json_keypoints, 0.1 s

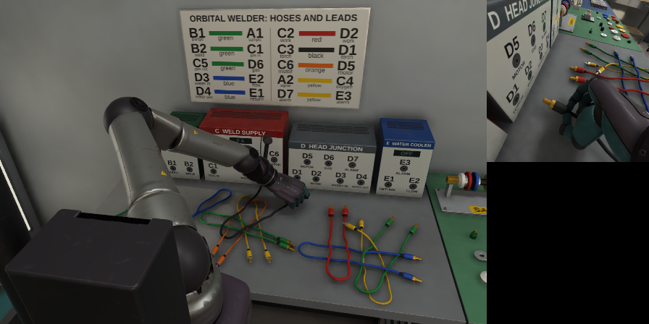R 620 -136 25, 42 -7 -91, -17 -99 -1, 0, tips 18 36 106, 19 56 108, 7 44 66, -10 42 59, -22 41 53. Base. Camera -348 -221 761, 83 20 -53, 21 -98 -5
{"arm": {"points": [570.5, -128.3, 133.8, 622.2, -126.5, 25.1, 618.8, -146.2, 25.0], "thumb": [17.8, 35.6, 106.0], "index": [18.7, 55.6, 107.5], "middle": [6.8, 44.3, 66.1], "ring": [-10.2, 41.8, 58.7], "little": [-21.6, 40.9, 53.1]}, "base": [0.0, 0.0, 0.000]}

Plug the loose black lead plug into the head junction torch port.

{"arm": {"points": [603.4, -137.1, 129.4, 655.8, -127.5, 21.4, 655.6, -147.5, 21.4], "thumb": [17.8, 41.6, 103.0], "index": [19.7, 49.6, 104.5], "middle": [6.7, 44.3, 63.5], "ring": [-10.1, 42.4, 57.5], "little": [-21.6, 41.9, 51.1]}, "base": [-0.1, 0.0, 0.000]}
